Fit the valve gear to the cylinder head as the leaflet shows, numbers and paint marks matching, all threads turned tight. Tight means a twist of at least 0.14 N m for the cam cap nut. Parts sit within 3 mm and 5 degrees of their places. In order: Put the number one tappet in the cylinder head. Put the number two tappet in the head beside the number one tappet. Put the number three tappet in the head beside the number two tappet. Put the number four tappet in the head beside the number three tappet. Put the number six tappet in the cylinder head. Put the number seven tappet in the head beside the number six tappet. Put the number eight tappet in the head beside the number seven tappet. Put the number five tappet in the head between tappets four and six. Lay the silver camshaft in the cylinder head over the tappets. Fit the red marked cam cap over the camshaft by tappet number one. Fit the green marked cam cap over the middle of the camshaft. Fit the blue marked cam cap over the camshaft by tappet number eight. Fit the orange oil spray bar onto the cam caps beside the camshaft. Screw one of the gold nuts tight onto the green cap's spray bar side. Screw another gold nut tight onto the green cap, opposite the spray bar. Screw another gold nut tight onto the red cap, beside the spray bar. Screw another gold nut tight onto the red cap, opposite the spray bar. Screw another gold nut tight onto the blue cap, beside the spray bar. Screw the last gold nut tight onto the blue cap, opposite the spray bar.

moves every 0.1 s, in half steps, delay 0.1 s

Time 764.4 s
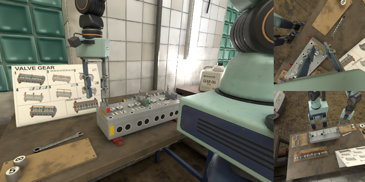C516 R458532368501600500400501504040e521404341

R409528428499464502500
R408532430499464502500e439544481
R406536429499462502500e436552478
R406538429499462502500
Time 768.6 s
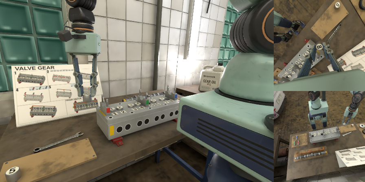C516 R457528367499600500400499499029e522404340

R599492575499534497500e543482507
R597498574501534498500
R596500576501534498500
R597500574501534498500
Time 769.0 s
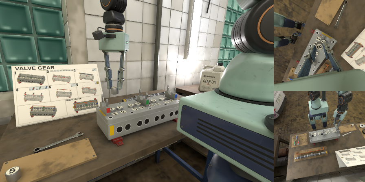C516 R479526383499600500403499525029e533399342

R595500574501534498500
R599500575501534498500
R599500575501534498500
R597500574501534498500
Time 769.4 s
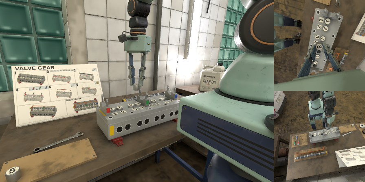C516 R497526397499600500411500546029e540398346

R597500574501534498500
R597500574501536498500e501506529
R595502574501534498500e497510533
R591512572503532499500e497516544
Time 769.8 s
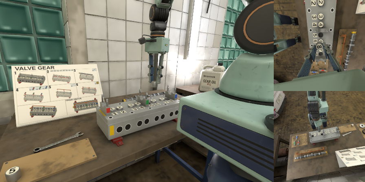C516 R521526416500600499429500570029e542398353

R584530565503528499500e493522553
R552556541501518498500
R521574517501508498500
R501566503
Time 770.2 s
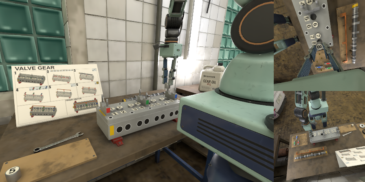C516 R538533429500600499444501583029e540403364

R499546497
R499526497
R500514500
R500506500
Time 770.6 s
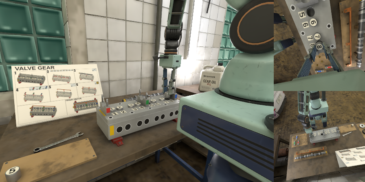C516 R539544429500600500445500584029e538408371

hold
hold
hold
hold
R500504500500498500500
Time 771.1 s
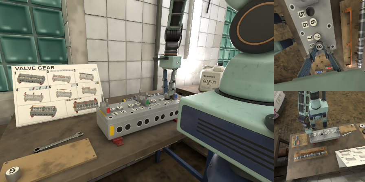C516 R539545429500600500445500584029e538408372

R500508500500496500500
R500512500500496500500
R500512500500496500500
R500510500500496500500
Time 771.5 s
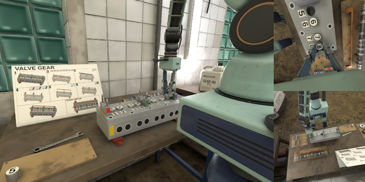C516 R539547429500600500443500582029e537409373

R500510500500494500500
R500510500500494500500
R500510500502494501500
R500510500502494501500
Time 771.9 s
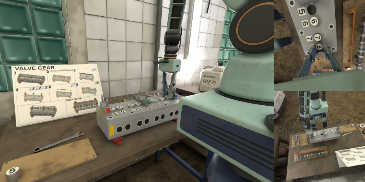C516 R538549429500600500439500580029e537410374

R500510500500494500500
R500508500
hold
hold
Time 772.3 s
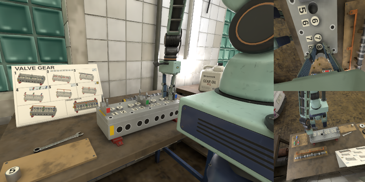C516 R538551429500600500437500578029e538410376

R500500500500500500510
R500500500500500500508
hold
hold
R500490500
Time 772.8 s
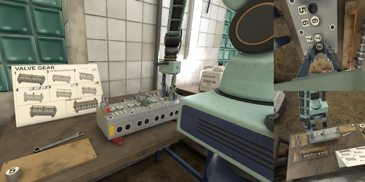C516 R538551429500600500437500578037e538410376

R500470500
R498440499e505474461
R495412496e512464440
R476410479500500500503
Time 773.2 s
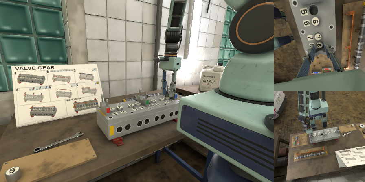C516 R538544429500600500437500578037e539407371

R444442451
R419474430498502499500
R409494422
R408500419498502499500
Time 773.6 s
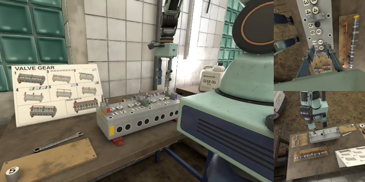C516 R530531422500600501437499578040e541400356

R408500419
R408500419499502502500
R408500419499504502500e480498464
R410500420
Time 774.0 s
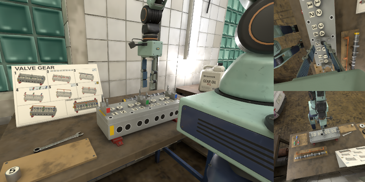C516 R508530402500600501439499579040e539398347

R409500422498502499500
R409500422497502501500
R407500421499502502500
R409502422499502502500
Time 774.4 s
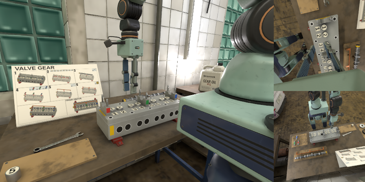C516 R487530385501600500440500580040e533399341

R408504419e458516470
R410508420497502501500
R409512422
R410518424499504502500
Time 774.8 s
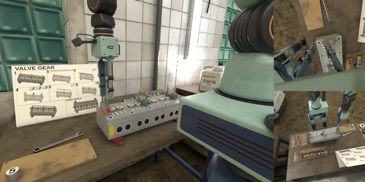C516 R468531367501600500442500581040e524402334

R409522422
R409528422499502502500
R412532425499502502500e439544464
R412536425499502502500
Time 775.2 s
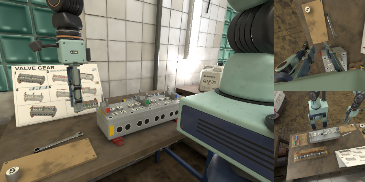C516 R448536350501600500443500582040e512409328

R411538422499502502500
R414542426499502502500
R418550432
R431562441499502502500
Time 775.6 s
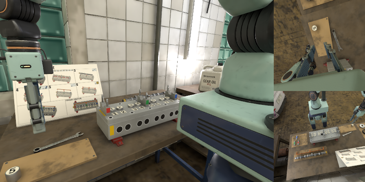C516 R431543335501600500445501583040e498422320

R452572459
R472570478
R486554492e480536490
R494536500
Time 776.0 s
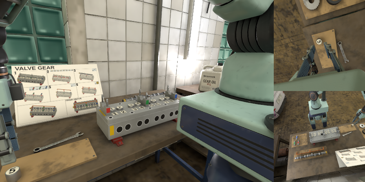C516 R418559323501600500446501584040e488437316

R498522499
R499510502
hold
hold
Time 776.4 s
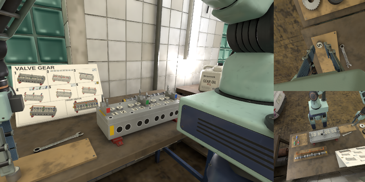C516 R417564323500600500445500584040e486440315

hold
R502512501
R502522501
R502524501
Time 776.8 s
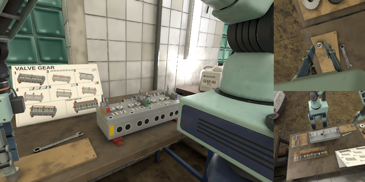C516 R417566323500600500445500584040e486440316

R498516499
R500510500
R500506500500500500483
hold
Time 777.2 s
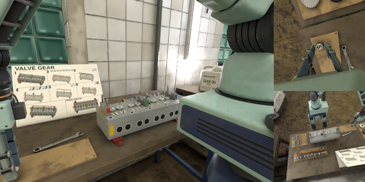C516 R417569323500600500445500584040e484443316

hold
hold
R500496500
R500476500500500500492
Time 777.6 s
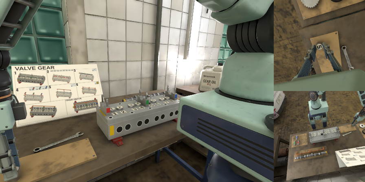C516 R417570323500600500445500584029e484443316

R504452502
R513422510
R524402521
R539398537
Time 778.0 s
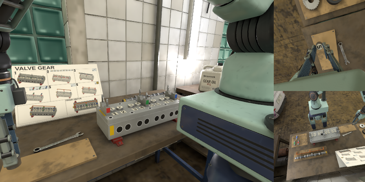C516 R419557324500600500445500584029e488436316

R556410553
R570430567e560430522
R579446576
R583456577
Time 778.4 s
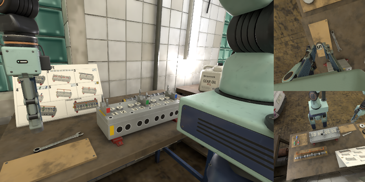C516 R430540335499600500445500584029e501419321

R585460578501500498500
R586464581
R586468581
R586472581
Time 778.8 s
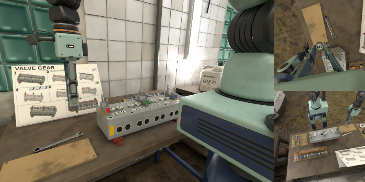C516 R450530354499600500445500584029e514407329

R588478581
R587484583e546478521
R589490584
R587496583
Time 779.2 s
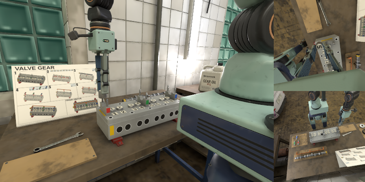C516 R469526372499600500445500584029e526401335

R589498584
R588498581
R589500584
R587500583
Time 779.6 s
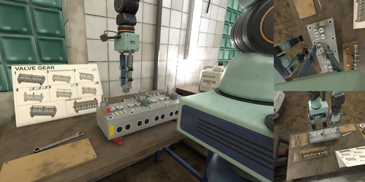C516 R489526390500600499445500584029e534398341

R585502582
R583516577e498508532
R575534570
R545558544
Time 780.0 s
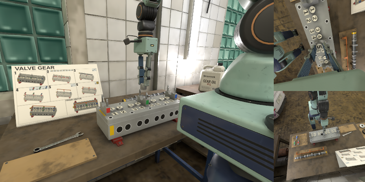C516 R507528408500600499445500584029e537399348

R517574518
R502566501
R499546497
R501524498
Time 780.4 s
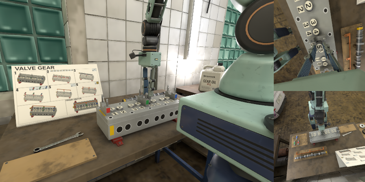C516 R511542411501600500445501584029e530404357

R500512500
R498504499
hold
hold
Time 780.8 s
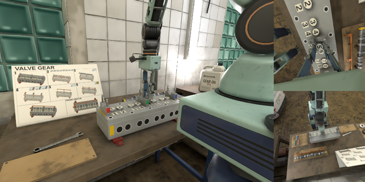C516 R511545411500600500445500584029e529406359

hold
R500502500
R500508500500498500500
R500510500500496500500
R500510500500496500500
R500510500500496500500
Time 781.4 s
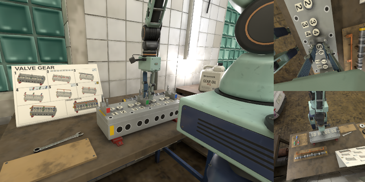C516 R511546411500600500444500583029e528406360

R500512500500494500500
R500512500500492500500
R500512500502492501500
R500510500502494501500
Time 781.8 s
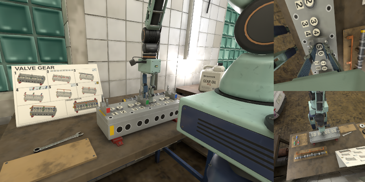C516 R511549411500600500441500580029e527407362

R500508500500494500500
R500508500
R500504500500498500500
hold
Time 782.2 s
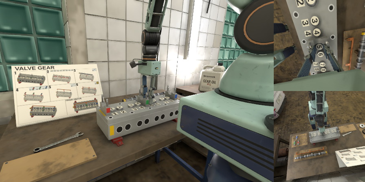C516 R511551411500600500437500578029e527408363

hold
R500502500500500500510
R500502500500500500508
hold
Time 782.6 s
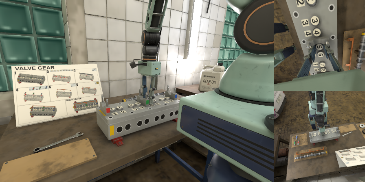C516 R511551411500600500437500578036e527408364

hold
R500488500
R500466500
R500436504e521474463
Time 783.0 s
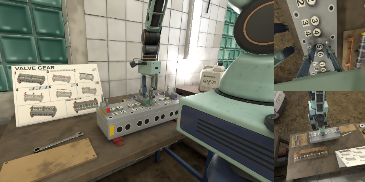C516 R511550411500600500437500578037e527408363

R500408511500500500503e532466453
R501410535500502500500e528478473
R502444579498506499500e501508518
R503480614498510499500e476534557
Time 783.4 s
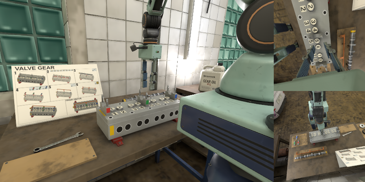C516 R511531417500600501438499578040e534402355

R502500626498510499500e469548576
R503508624500510500500e471554581
R503516624502510501500e474562584
R501526624502512501500
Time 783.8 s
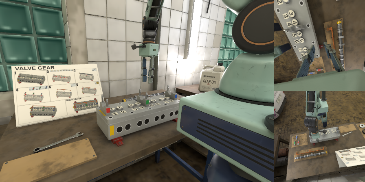C516 R511531443500600499444501583040e528411370

R500536621502512501500
R502544617502510501500
R501556613504510502500
R501566598504508502500
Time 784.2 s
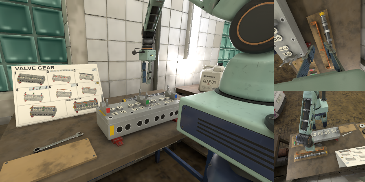C516 R512538466501600499450502587040e525429389

R502576570502506501500
R500572541504504502500
R500558522
R499538508
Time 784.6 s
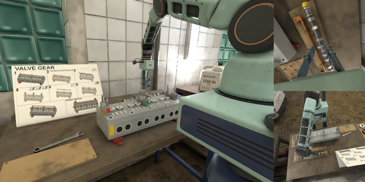C516 R512553482500600499454501589040e526449403

R499522502
R500510500
hold
hold
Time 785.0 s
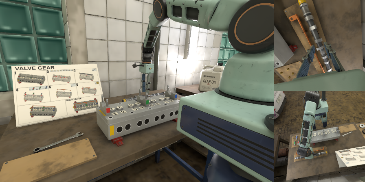C516 R512559483500600500454500589040e526452404

R498500499
hold
R500508500
R500522500e491518505
R500534500
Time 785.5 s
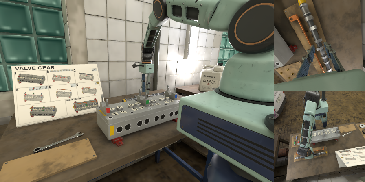C516 R512559483500600500454500589040e526452404

R500538500
R502534501
R502530501
R500524500
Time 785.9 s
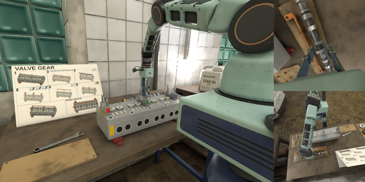C516 R512566483500600500454500589040e525457405

R500514500
R501508498500498500495
R500502500500492500500
R498500499500488500500
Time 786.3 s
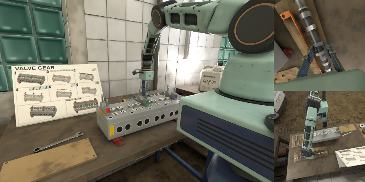C516 R512570483500600500454500589038e525459406

R500500500500488500500
R500500500500490500500
R500500500500494500500
hold
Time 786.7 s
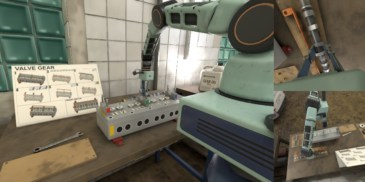C516 R512570483500600500447500584035e526459406

hold
R500500500500500500490
R500500500500500500490
R500500500500500500467
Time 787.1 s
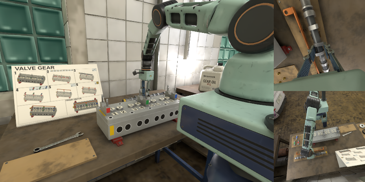C516 R512570483500600500446500584033e526459406

hold
hold
hold
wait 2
R499482502
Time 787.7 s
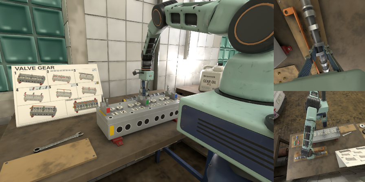C516 R512570483500600500446500584025e526459406

R500466500
R500446500
R504430500
R506406496
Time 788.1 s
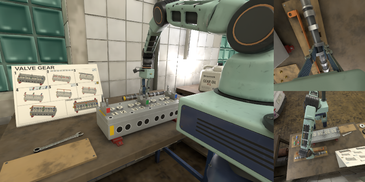C516 R512566482498600498446500584025e527456406

R508400486
R509396482e491436468
R514402477
R511400472
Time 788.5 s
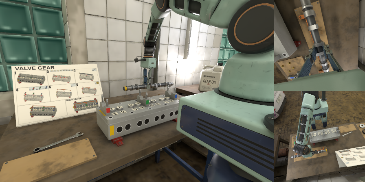C516 R514550480498600499446500584025e528444401

R513402462
R512416444
R513432432
R512450418
